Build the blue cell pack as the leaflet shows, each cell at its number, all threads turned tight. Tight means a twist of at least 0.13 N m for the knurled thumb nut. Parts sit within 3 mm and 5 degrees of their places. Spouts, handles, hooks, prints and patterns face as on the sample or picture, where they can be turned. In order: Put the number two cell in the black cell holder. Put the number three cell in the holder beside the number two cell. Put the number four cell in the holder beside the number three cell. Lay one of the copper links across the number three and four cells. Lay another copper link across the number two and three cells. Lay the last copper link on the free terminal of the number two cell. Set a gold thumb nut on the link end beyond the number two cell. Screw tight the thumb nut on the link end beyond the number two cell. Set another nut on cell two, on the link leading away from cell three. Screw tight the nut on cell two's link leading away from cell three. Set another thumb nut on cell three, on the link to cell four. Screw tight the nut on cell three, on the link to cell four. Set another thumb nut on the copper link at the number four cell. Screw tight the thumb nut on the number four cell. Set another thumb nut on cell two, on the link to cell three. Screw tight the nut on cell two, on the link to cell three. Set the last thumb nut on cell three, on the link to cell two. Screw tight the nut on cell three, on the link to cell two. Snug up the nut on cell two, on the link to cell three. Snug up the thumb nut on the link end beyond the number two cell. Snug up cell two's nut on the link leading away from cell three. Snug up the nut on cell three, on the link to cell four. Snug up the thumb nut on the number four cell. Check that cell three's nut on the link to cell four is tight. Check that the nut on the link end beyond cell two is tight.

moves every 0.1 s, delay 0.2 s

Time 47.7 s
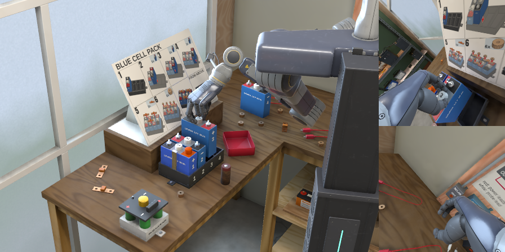C531 R644714701500600500535500594034t515522625i524572625m507572625r490540566l478539560e674706623 L513724628500600500589500546015t514468624i524440625m507436626r490457556l478458551e602712621

hold
hold
hold
L500497498
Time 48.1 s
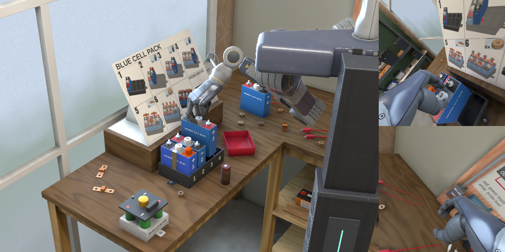C531 R644714701500600500535500594034t515522625i524572625m507572625r490540566l478539560e674706623 L513724628500600500589500546014t514467624i524440625m505436625r490457556l478458551e602712621

L499498498
L498499497500499500500
L498500497
L498501497
